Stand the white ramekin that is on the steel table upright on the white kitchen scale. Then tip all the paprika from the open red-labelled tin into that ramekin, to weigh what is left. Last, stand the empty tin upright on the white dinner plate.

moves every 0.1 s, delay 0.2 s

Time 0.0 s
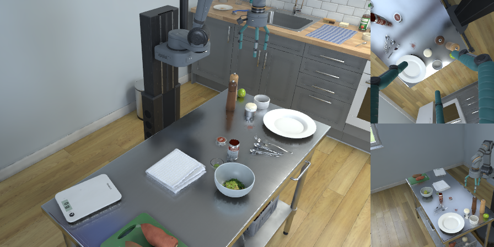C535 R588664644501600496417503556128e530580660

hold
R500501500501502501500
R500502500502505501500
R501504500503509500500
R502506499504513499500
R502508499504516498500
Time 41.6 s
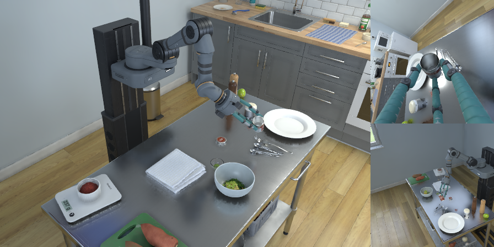C535 R584714561580561501487519403056e515611569

R538504533486486501500
R538504533487486501500
R538504533487487500500
R538504533487487500500
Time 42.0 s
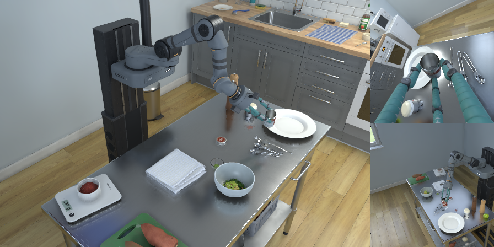C535 R603716577578563506511496401056e529614585

R538504533486486500500
R538503533486486500500
R537504532487487500500
R534507529489488499500
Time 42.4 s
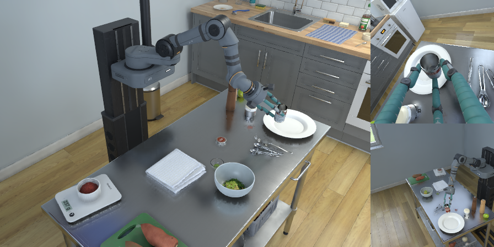C535 R618718590576564509529479407056e536617595

R530513526490489499500
R521522517492492499500
R513530511495495500500
R505529504
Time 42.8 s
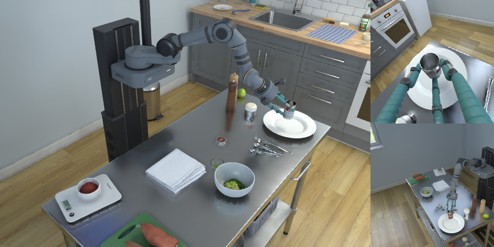C535 R632722603575565512544464418056e544624604

R501522500
R499512498
hold
hold
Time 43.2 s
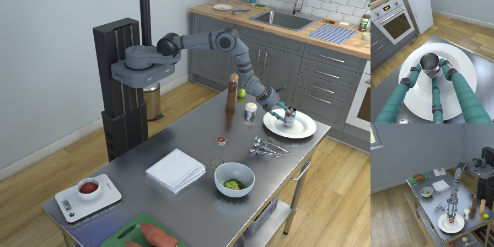C535 R634733605574566512547462420056e549634606

hold
hold
hold
R501501500
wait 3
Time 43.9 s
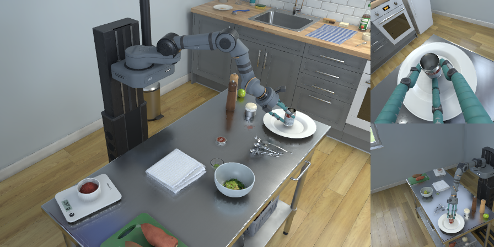C535 R634734605574566512547462420056e549635606

R500500499
R499502500
R499504500
R499505500
R499504500
R499504500
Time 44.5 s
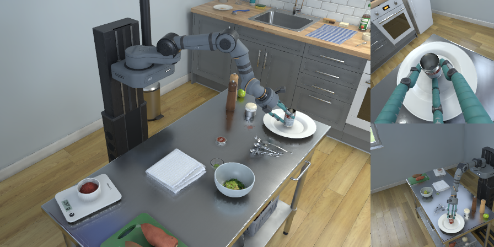C535 R634735604574566512546462420056e549636606

R500505500
R500505500
R500505500
R500500500
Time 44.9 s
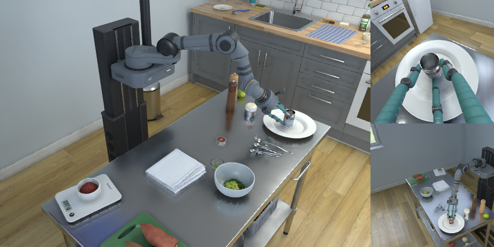C535 R634736604574566512546462420056e549638606

hold
hold
hold
hold
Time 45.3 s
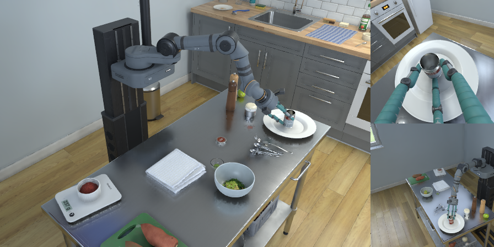C535 R634737604574566512546462420056e549638606

hold
R500500500500500500519
hold
hold
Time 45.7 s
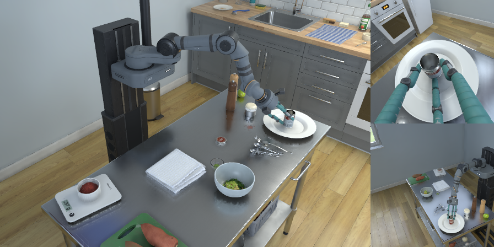C535 R634737604574566512547462420057e549638606

hold
hold
hold
R498498500
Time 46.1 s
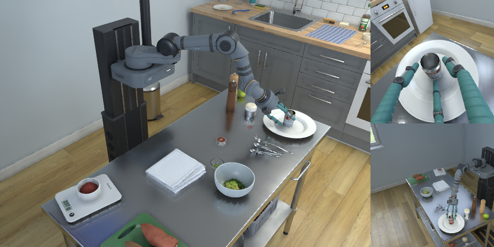C535 R634737604574566512547462420076e549638606

R492492499
R485483498
R478472496
R473463496500499500540
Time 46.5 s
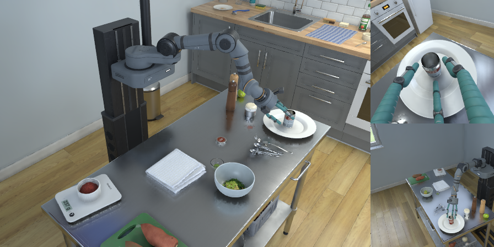C535 R632734604574566512546462420076e549636606

R472457496500499500540
R473455496500500500540
R474456496501500500540
R478462497501499500539
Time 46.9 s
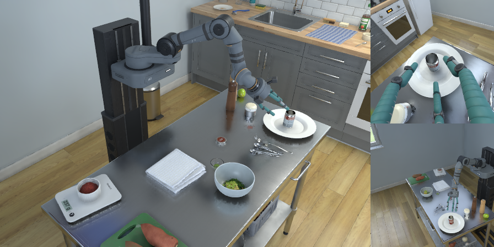C535 R620718602575565512546461420085e541620605

R484472498
R490483498
R496493499
hold
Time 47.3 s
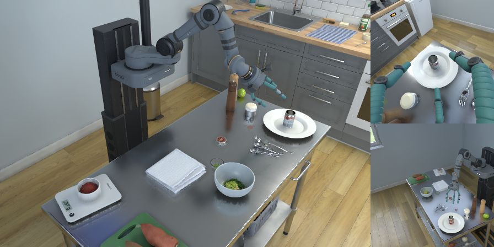C535 R612703601575565512546462420120e531605605

hold
hold
hold
hold
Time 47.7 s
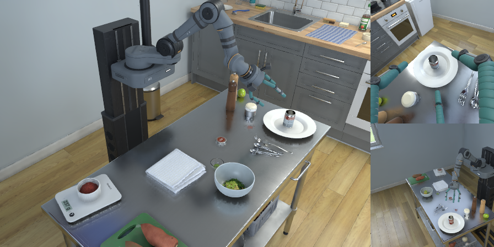C535 R611702601575565513547462420128e529603605

hold
hold
hold
hold
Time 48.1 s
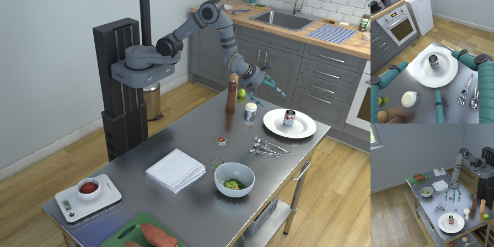C535 R611702601575565513547462420128e529603605

hold
hold
hold
hold
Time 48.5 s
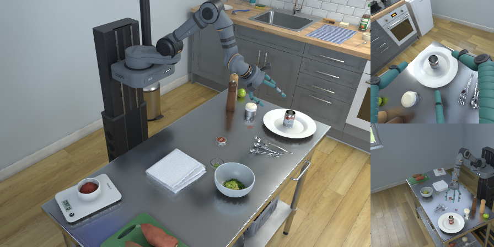C535 R611702601575565513547462420128e529603605

done
